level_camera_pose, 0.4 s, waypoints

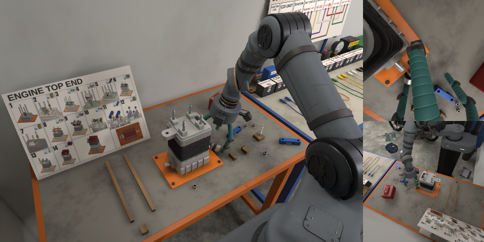R 134 663 674, -18 98 9, -55 -17 82, 122. Base. Camera 684, 1 65 76, 100 -2 0
R533666418482598509445483582122 B500500500

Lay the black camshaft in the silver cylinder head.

R533666418482598509445483582071
